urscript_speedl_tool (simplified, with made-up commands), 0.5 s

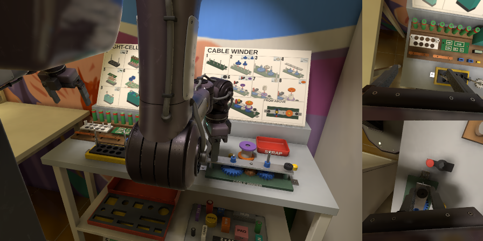R 103 395 584, 0 100 0, -11 0 99, 32. L -381 273 730, 7 94 34, 98 0 -19, 110. Base. Camera 457, 0 43 90, 100 -1 0

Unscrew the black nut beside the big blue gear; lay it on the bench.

right: speedl(in_tool([0.000, -0.001, 0.000, 0.00, 0.01, 2.24]), a=5)
right: rq_move(181)
left: speedl(in_tool([0.000, 0.000, 0.000, 0.00, 0.00, 0.00]), a=5)
left: rq_move(0)
set_base([0.000, 0.000, 0.000])
